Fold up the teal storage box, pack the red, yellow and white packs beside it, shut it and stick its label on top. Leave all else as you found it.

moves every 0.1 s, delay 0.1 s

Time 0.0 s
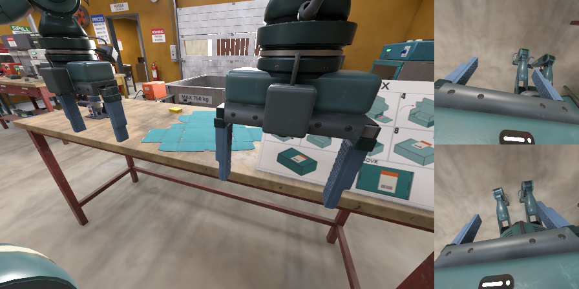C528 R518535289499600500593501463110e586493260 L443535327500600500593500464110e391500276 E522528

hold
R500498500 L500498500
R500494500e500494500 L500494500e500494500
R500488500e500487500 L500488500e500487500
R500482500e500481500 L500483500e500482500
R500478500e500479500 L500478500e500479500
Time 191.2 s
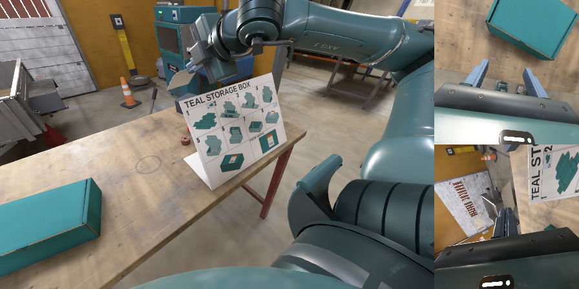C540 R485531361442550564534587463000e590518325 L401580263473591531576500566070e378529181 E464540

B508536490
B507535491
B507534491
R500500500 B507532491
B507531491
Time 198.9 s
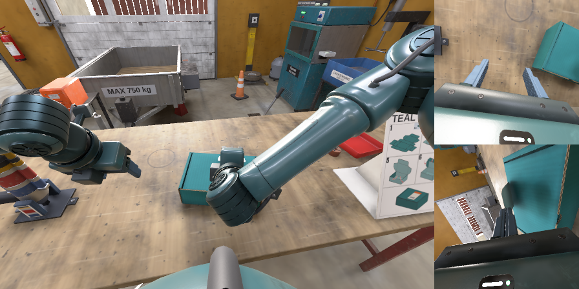C540 R511584333508550586496587450000e567517306 L444580317498591541600500505070e375529267 E502540

R499512492
R499512493
R499513493
R499514494
R500514495
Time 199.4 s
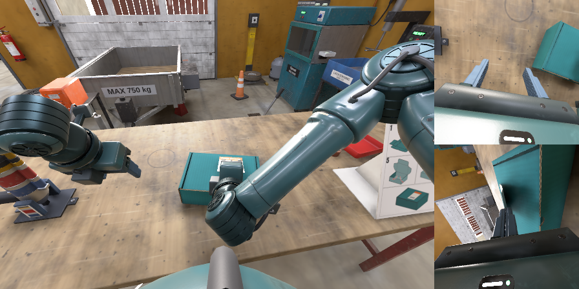C540 R511591329508550586496587450000e563523307 L444580317498591541600500505070e375529267 E502540

R500514496
R500513497
R500508498
hold
hold
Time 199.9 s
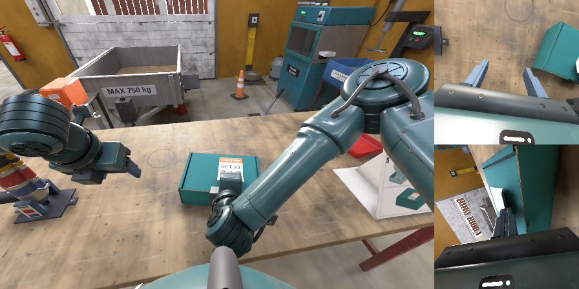C540 R511597327508550586496587450000e561527308 L444580317498591541600500505070e375529267 E502540

hold
R498496500497500500513
R496493501493500501520
R497493502488500501500
R499496503483500501517
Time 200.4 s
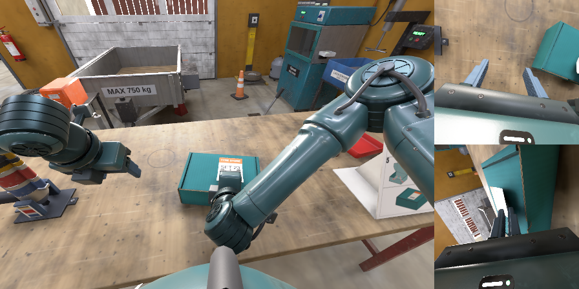C540 R510595327508556583495583445016e564524308 L444580317498591541600500505070e375529267 E502540

R500498503481500502500e523487494
R500499503480500502510
R500499504480500502500
R501500505480500502513
R501501505480500502500
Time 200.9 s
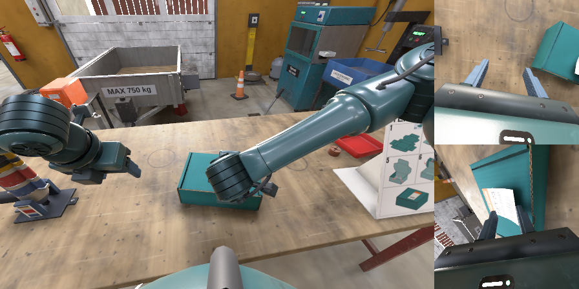C540 R510594329505581558493559419043e576520305 L444580317498591541600500505070e375529267 E502540

R501501506480500502516
R500502506480500502500
R501503506480500501518
R501504507480500501500
R501505506480500502517
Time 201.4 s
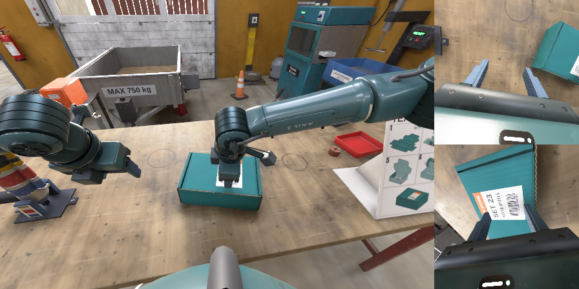C540 R510595332502597525491525404076e580524305 L444580317498591541600500505070e375529267 E502540

R500507505480500502500
R500509505481500502500
R502510503486500501500
R504509500491500500500
R503507499496500500500
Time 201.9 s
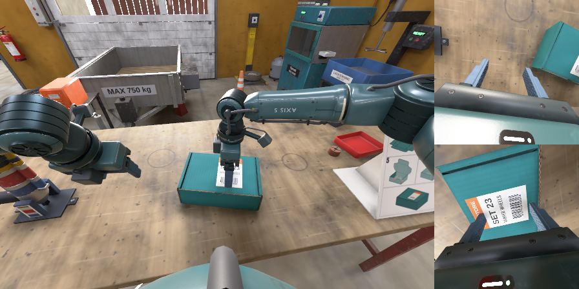C540 R511599335499600494491494401088e578531307 L444580317498591541600500505070e375529267 E502540

R502508498498500500509
R502509497
R502508494498500499518
R502508495
R502508497
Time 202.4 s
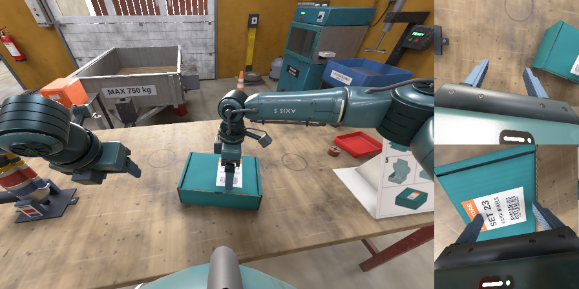C540 R511599334499600493491493401106e578531307 L444580317498591541600500505070e375529268 E502540

R502508497
hold
hold
R502500498
R502494495
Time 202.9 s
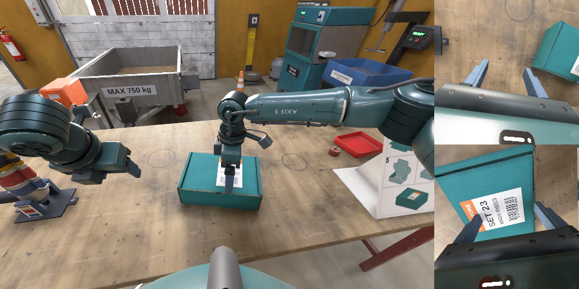C540 R511599333499600494491494401107e579531307 L444580317498591541600500505070e375529267 E502540

R500494478
R497498464
R497506471500500500500
R499511489
R500509499
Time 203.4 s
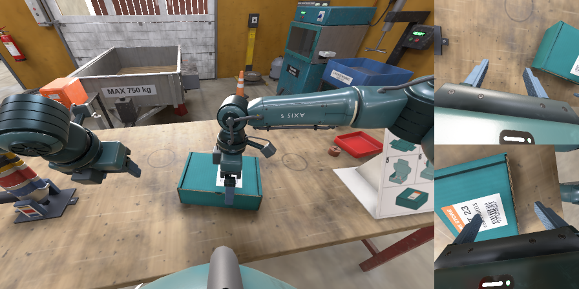C540 R510599322499600492491492401107e581530306 L444580317498591541600500505070e375529267 E502540

R500506500
R500500500
R500494497
R498493481
R497497466e503492498
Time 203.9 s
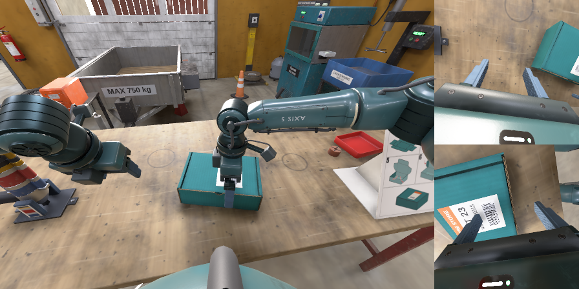C540 R510598321499600492491492401107e582529305 L444580317498591541600500505070e375529267 E502540

R498505473
R499510490
R500509499
hold
R500499501
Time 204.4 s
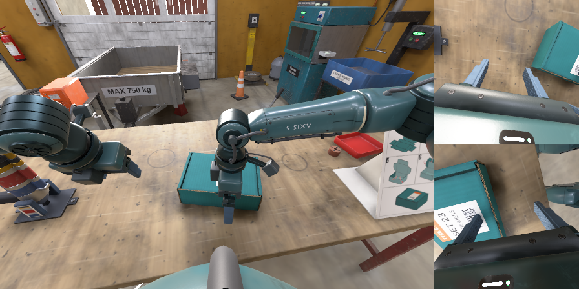C540 R509600312499600492491492401106e582529305 L444580317498591541600500505070e375529267 E502540

R500490501
R502471500
R507456497
R521458491
R536468486
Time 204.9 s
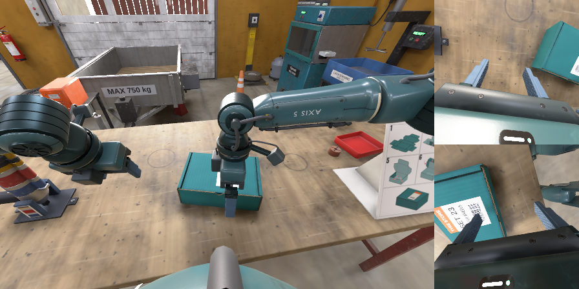C540 R512587311499600492491492401107e587522302 L444580317498591541600500505070e375529267 E502540

R545476483
R546480482
R547481481e544494467
R547481481e542496464
R547481482e540500461
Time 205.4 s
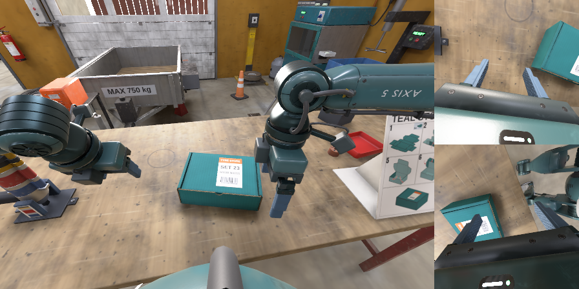C540 R535574302499600492491492401107e610519286 L444580317498591541600500505070e375529267 E502540

R544482483e535502461
R528489489e521503475
R511496496
hold
hold
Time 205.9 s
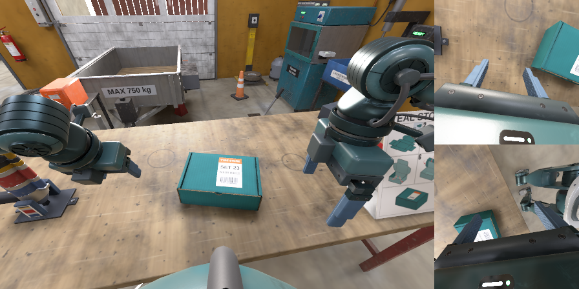C540 R550568296499600492492492401107e620520275 L444580317498591541600500505070e375529267 E502540

R500500500
hold
hold
hold
hold
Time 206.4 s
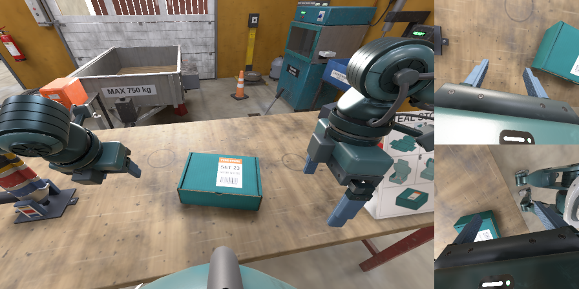C540 R550568296499600492492491401107e620520275 L444580317498591541600500505070e375529267 E502540

hold
hold
hold
hold
hold
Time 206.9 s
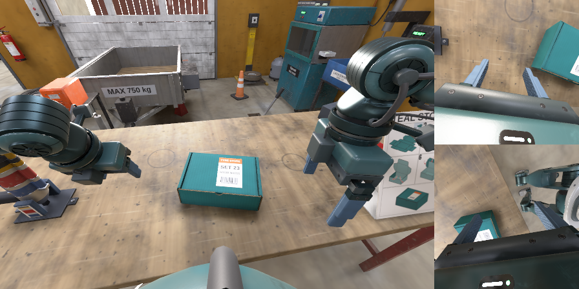C540 R550568296499600492491492401107e620520275 L444580317498591541600500505070e375529267 E502540

done
